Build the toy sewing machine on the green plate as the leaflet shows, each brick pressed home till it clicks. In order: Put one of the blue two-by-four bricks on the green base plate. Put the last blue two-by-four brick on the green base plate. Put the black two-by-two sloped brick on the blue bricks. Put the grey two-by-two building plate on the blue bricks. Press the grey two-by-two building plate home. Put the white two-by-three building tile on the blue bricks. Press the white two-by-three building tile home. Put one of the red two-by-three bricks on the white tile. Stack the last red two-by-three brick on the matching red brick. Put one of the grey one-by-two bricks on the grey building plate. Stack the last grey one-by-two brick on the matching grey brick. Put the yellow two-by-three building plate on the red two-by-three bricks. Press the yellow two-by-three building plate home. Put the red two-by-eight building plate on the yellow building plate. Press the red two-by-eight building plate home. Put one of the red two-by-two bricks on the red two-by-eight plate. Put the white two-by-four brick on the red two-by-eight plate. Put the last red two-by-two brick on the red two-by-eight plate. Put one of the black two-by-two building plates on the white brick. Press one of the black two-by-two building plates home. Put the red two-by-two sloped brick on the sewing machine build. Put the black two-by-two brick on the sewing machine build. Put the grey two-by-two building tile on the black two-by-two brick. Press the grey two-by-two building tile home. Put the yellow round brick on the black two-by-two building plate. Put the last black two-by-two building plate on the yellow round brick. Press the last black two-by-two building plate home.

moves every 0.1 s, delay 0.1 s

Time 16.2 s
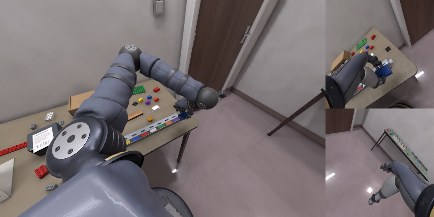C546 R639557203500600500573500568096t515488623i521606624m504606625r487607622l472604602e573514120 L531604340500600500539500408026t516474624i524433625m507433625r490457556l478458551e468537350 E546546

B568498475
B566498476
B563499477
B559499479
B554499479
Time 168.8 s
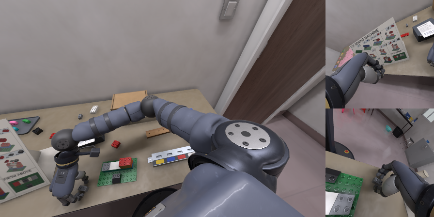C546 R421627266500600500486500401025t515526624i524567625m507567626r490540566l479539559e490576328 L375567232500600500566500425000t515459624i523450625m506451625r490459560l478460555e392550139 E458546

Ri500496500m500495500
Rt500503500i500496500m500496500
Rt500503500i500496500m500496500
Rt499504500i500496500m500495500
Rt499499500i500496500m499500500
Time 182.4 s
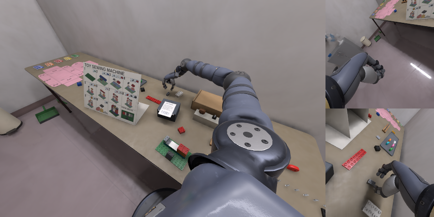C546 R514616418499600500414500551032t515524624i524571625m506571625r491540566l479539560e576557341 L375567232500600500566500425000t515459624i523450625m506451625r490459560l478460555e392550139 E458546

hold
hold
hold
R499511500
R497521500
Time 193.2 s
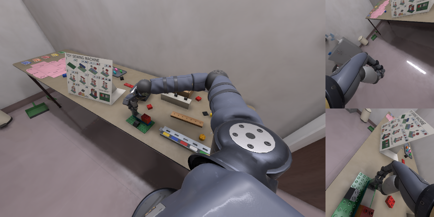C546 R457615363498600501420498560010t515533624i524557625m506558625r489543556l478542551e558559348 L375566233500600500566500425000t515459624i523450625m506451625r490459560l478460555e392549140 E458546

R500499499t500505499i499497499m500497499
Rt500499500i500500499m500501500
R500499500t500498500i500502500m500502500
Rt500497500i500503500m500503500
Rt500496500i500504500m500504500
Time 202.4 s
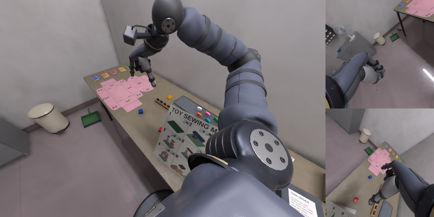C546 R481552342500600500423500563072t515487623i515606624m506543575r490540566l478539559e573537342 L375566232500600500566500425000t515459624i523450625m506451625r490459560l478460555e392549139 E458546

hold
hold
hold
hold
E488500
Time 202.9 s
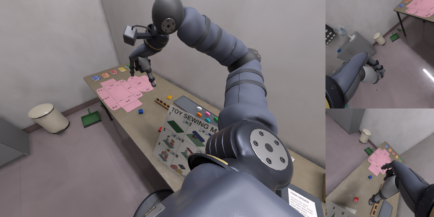C546 R481552342500600500423500563072t515487623i515606624m506543575r490540566l478539559e573537342 L375566233500600500566500425000t515459624i523450625m506451625r490459560l478460555e392549140 E458546

E462500
E429500
E400500
E384500
E386500
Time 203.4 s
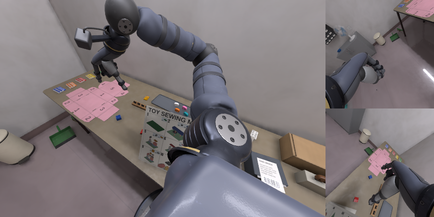C546 R454552334500600500410500543072t515487623i515606624m506543575r490540566l478539559e542537356 L378566202500600500582500443000t515459624i523450625m506451625r490459560l478460555e416549116 E444546

E406500
E440500
hold
hold
hold
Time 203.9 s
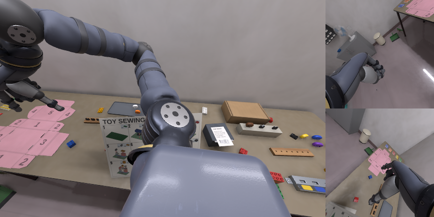C546 R411552302500600500400500498072t515487623i515606624m506543575r490540566l478539559e480537362 L402566150500600500599500486000t515459624i523450625m506451625r490459560l478460555e475549090 E417546

hold
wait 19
R496510512t500508502i499492502
R492521525t500516502i499483501
R490528534t501515499i500484497
R488531538t500511496i500488492
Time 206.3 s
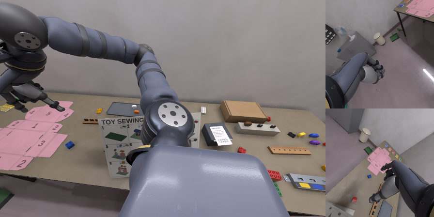C546 R409555305500600500400500497065t515492624i515601625m506543575r490540566l478539559e483540363 L402566149500600500599500487000t515459624i523450625m506451625r490459560l478460555e476550090 E417546

R487533539t500509490i501488483
R487533538t500511484i501490486
R488533538t501510487i501497493
R488533539500499500500t500504492i500498498
R488532539t499498501
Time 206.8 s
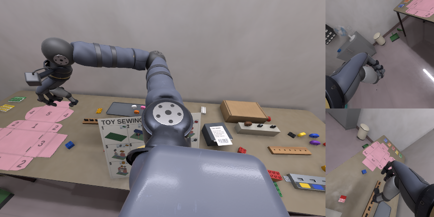C546 R402574328500600500400500497029t516515609i516577608m506543575r490540566l478539559e495546365 L402566149500600500599500487000t515459624i523450625m506451625r490459560l478460555e476550090 E417546

R487532539t500501499
R487532539
R488533538
R488533538
R487533538
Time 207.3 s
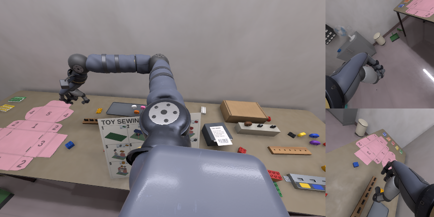C546 R395592349500600499400500496027t516517607i516576607m506543575r490540566l478539559e497550366 L402566149500600500599500487000t515459624i523450625m506451625r490459560l478460555e476550090 E417546

R487532538
R487532538e486503499
R488533538
R487533538501499501500
R488536536
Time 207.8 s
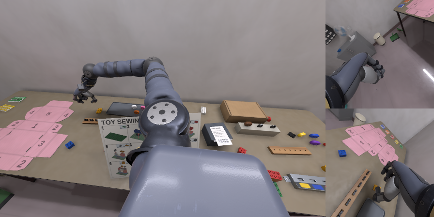C546 R388610370500600499400500496026t516518606i516575607m506543575r490540566l478539559e490552365 L402566149500600500599500487000t515459624i523450625m506451625r490459560l478460555e476550090 E417546

R489537533501500500500
R491537527
R494535520
R497528512
R499520505
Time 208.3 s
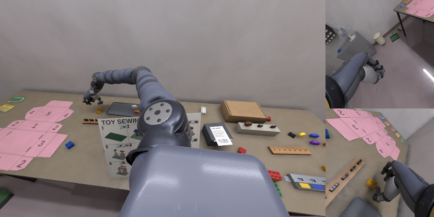C546 R383630387500600499400500495026t516518606i516575607m506543575r490540566l478539559e477562361 L402566149500600500599500487000t515459624i523450625m506451625r490459560l478460555e476550090 E417546

R500510501
hold
hold
hold
hold
R499510501
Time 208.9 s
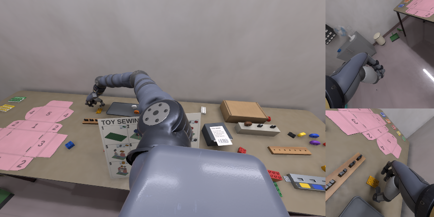C546 R383635388500600500400500495026t516518606i516575607m506543575r490540566l478539559e475565359 L402566149500600500599500487000t515459624i523450625m506451625r490459560l478460555e476550090 E417546

R498521501
R498524500500499500500
R499520500
R500515500
R500509500
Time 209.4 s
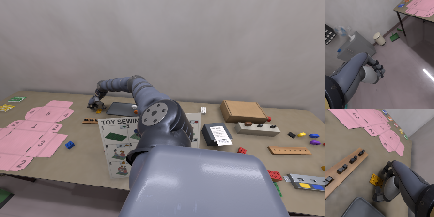C546 R382644388500600500400500494026t516518606i516575607m506543575r490540566l478539559e472570357 L402566149500600500599500487000t515459624i523450625m506451625r490459560l478460555e476549090 E417546

R500506500
R500504501
hold
Ri500501501
hold
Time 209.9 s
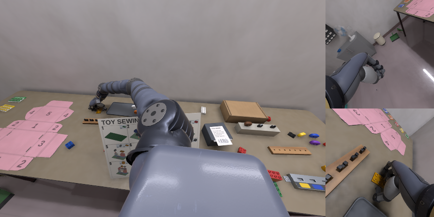C546 R382647389500600500400500495026t516518606i516575607m506543575r490540566l478539559e470572355 L402566149500600500599500487000t515459624i523450625m506451625r490459560l478460555e475550090 E417546

hold
Rt501505500i501496501
hold
Ri500495500
Rt500502500i500495500
Ri500495500
Rt500498500i501495500
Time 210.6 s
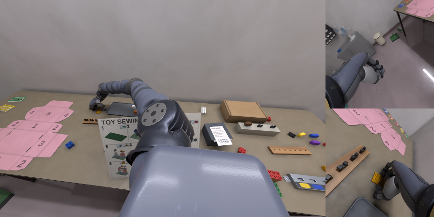C546 R382647388500600500400500495018t517523606i517569607m506543575r490540566l478539559e470572355 L402566149500600500599500487000t515459624i523450625m506451625r490459560l478460555e476550090 E417546

Rt500496500i501495500
Rt500501500i500499500
Rt500506499i500499499m500500497r500500498l501500498
Rr500500497
Rt500505499i500497499m500500497l501501497
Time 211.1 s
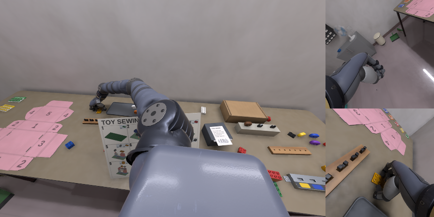C546 R382648388500600500400500495016t517524606i518567607m506543573r490540565l479539558e470572356 L402566149500600500599500487000t515459624i523450625m506451625r490459560l478460555e475550090 E417546

Rm500500497r500500497
Rm500500497r500500497l501500498
Rm500500497r500500497l500500498
hold
R500495500t501505498i501493498m500500497r500501498l500501498
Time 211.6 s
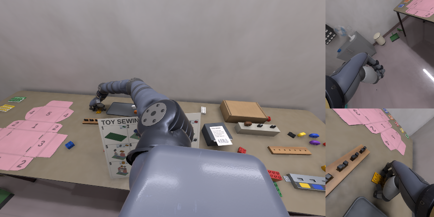C546 R382647388500600500400500495015t517525607i517567607m506543568r490540560l479540554e470572356 L402566149500600500599500487000t515459624i523450625m506451625r490459560l478460555e475550090 E417546

R500484500t501508497i502490497r500501498
R503469500i502490496m500500497r500501498l500501498e514478511
R508456497t501510497i502489496m500501498r500501498
R517452495t500510496m500501498r500501498
R528456492
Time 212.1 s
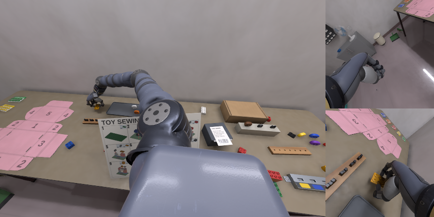C546 R384633388500600500400500495015t518525607i518567608m506544564r490542557l478541552e476564360 L402566149500600500599500487000t515459624i523450625m506451625r490459560l478460555e476550090 E417546

R537464490
R544471488m500501499r500501499l500501499
R547477484
R546480479
R543481473
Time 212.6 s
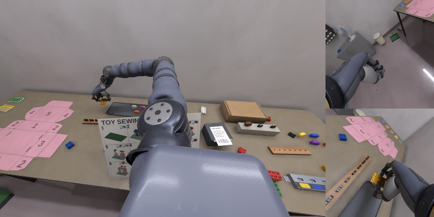C546 R404617382500600501400500495016t517525607i518567608m506545563r490543556l478542551e503552366 L402566149500600500599500487000t515459624i523450625m506451625r490459560l478460555e475550090 E417546

R539481467
R533481461e539490493
R528481457e532495492
R523481455e527494492
R520482454
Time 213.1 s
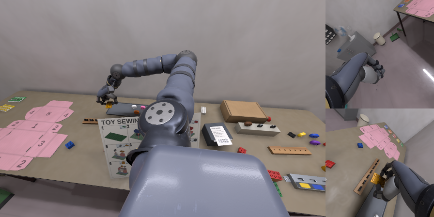C546 R425605360500600501400500495016t517525607i518567608m506545563r490543556l478542551e526545362 L402566149500600500599500487000t515459624i523450625m506451625r490459560l478460555e475549090 E417546

R517485457
R513487464
R508491476
R503497490
hold
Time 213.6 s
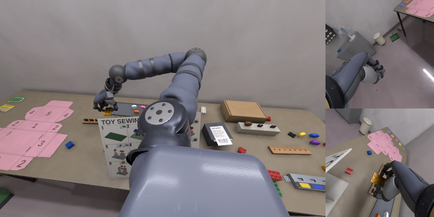C546 R432598342500600501400500495016t517525607i518567608m506545563r490543556l478542551e534542359 L402566149500600500599500487000t515459624i523450625m506451625r490459560l478460555e475549090 E417546

hold
R500500500
hold
B496500497
B490500492
B483500485
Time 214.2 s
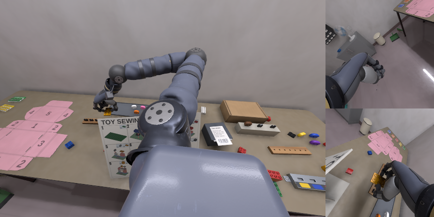C546 R432598341500600500400500495016t517525607i518567608m506545563r490543556l478542551e535542359 L402566149500600500599500487000t515459624i523450625m506451625r490459560l478460555e476549090 E417546

B477500478
R503499501 B470501472
B463501466
L501499501 B458502463
B453502459
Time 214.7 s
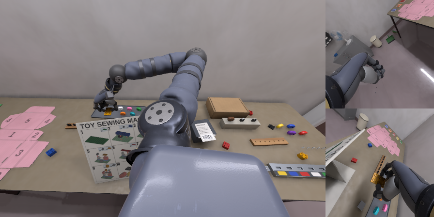C546 R433598342500600500400500495016t517525607i518567608m506545563r490543556l478542551e535541359 L402566149500600500599500487000t515459624i523450625m506451625r490459560l478460555e476549090 E417546

B447502455
B442503451
B439503446
R502499500 L501500500 B436503444
B433504442
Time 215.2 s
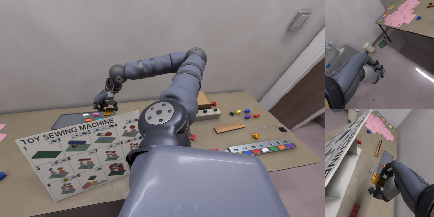C546 R432598342500600500400500495016t517525607i518567608m506545563r490543556l478542551e535541359 L402566149500600500599500487000t515459624i523450625m506451625r490459560l478460555e475549090 E417546

B430504438
R501500499500501500500 B429504439
R501499499 B429504439
B429505437
B429505438
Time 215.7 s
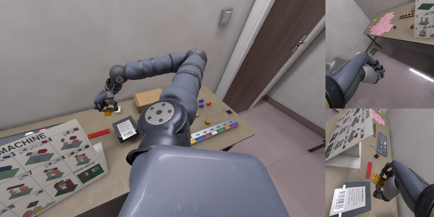C546 R432598342500600500400500495016t517525607i518567608m506545563r490543556l478542551e534541359 L402566149500600500599500487000t515459624i523450625m506451625r490459560l478460555e475549090 E417546

B430504441
B432504444
B435504444
B438504447
B442503451
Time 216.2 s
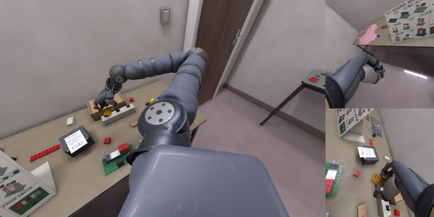C546 R432598342500600500400500495016t517525607i518567608m506545563r490543556l478542551e534541359 L402566150500600500599500487000t515459624i523450625m506451625r490459560l478460555e475549090 E417546

B447503455
R499500499 B452503458
B457502463
L499500499 B463502470
B469501475
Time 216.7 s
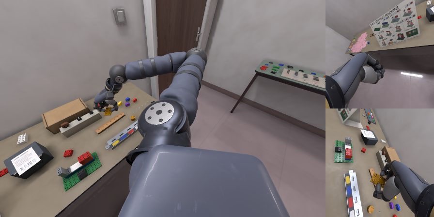C546 R432598342500600500400500495016t517525607i518567608m506545563r490543556l478542551e534541359 L402566150500600500599500487000t515459624i523450625m506451625r490459560l478460555e475549090 E417546

B476501481
R498501499 B482501487
R497501499 L499501499 B489501491
hold
hold
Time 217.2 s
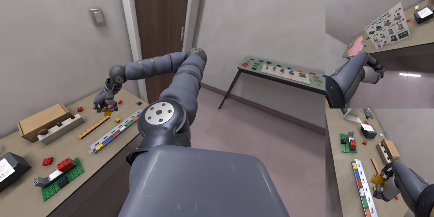C546 R432598342500600500400500495016t517525607i518567608m506545563r490543556l478542551e534542359 L402566149500600500599500487000t515459624i523450625m506451625r490459560l478460555e475549090 E417546

hold
R500500500500499500500
hold
hold
hold
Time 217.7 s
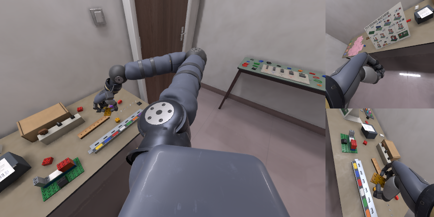C546 R432598341500600500400500494016t517525607i518567608m506545563r490543556l478542551e534541359 L402566149500600500599500487000t515459624i523450625m506451625r490459560l478460555e475549090 E417546

hold
hold
L500500500
R499500498500501500500 B500500500
R489499488500504500500 L500500500
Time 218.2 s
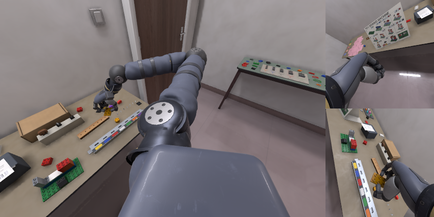C546 R432598341500600500400500495016t517525607i518567608m506545563r490543556l478542551e534541359 L402566149500600500599500487000t515459624i523450625m506451625r490459560l478460555e475549090 E417546

R479498476500508500500
R471499467500512500500
R466499463500514500500
R465499461500515500500
R465500460500515500500
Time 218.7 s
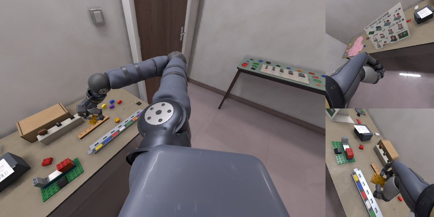C546 R418598326500600500401500514016t517525607i518567608m506545563r490543556l478542551e516547365 L402566149500600500599500487000t515459624i523450625m506451625r490459560l478460555e475549090 E417546

R465500460500515501500
R465500460500514500500e426516488
R466502460500514500500e426514478
R466505461501515500500e430512473
R468514463500515500500
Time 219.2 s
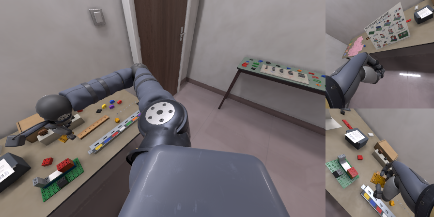C546 R399599305500600500409500541016t517525607i518567608m506545563r490543556l478542551e475557361 L402566149500600500599500487000t515459624i523450625m506451625r490459560l478460555e476550090 E417546

R470522466500514500500
R477534472500514500500
R484542480500514500500
R491544489500513501500
R496541495500511501500
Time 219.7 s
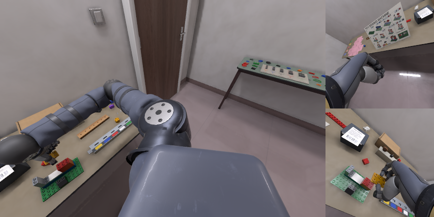C546 R386614290501600500423501564016t517525607i518567608m506545563r490543556l478542551e450567344 L402566149500600500599500487000t515459624i523450625m506451625r490459560l478460555e475549090 E417546

R499532499500507500500e497512492
R500521500500503500500e499507495
R500510500e501504499
hold
hold
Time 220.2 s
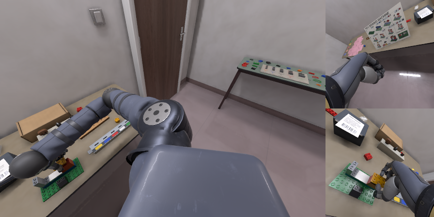C546 R385628289500600500429500571016t517525607i518567608m506545563r490543556l478542551e448574339 L402566149500600500599500487000t515459624i523450625m506451625r490459560l478460555e475549090 E417546

hold
hold
R501500501497500501500
R502500503494501502500
R503501504493501502500t501509496i502489494
R503501503493501502500
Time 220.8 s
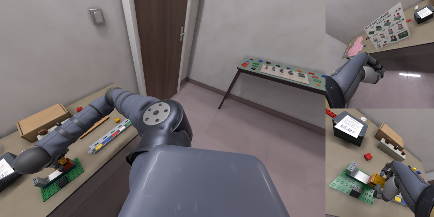C546 R386628290498600494430503571016t517525607i518567608m506545563r490543556l478542551e450574341 L402566149500600500599500487000t515459624i523450625m506451625r490459560l478460555e476549090 E417546

R501503502
R500506501
R500506500
R500504500
R500502500
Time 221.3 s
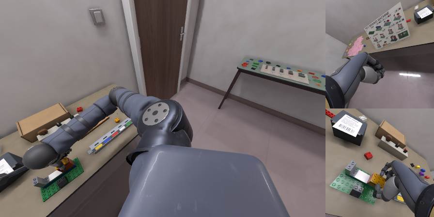C546 R386630291497599489430505571016t518525607i518567608m506545563r490543556l478542551e453575343 L402566149500600500599500487000t515459624i523450625m506451625r490459560l478460555e476549090 E417546

R500502500
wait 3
R500500500
Rt500507498i501492497
R500499500t500502499i500497499
Rt500499500i500501500
Rt500498500i500502500
Rt500496501i500504500
Rt500495500i500505500
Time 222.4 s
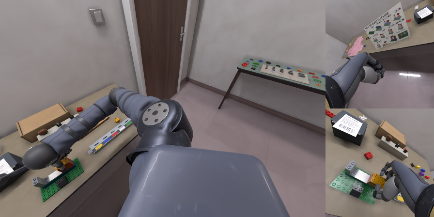C546 R386630290497599489430505571018t518523607i518568608m506545563r490543556l478542551e453576343 L402566149500600500599500487000t515459624i523450625m506451625r490459560l478460555e475549090 E417546

Rt499496499i499505500m500499505r500500503l501498503
Rt499498499m500498507r500499504l500499503
Rt499500499m500498507r500498507l501498505
Ri499501500m500500506r500499504l500499503
R500499500m500500504r500501503
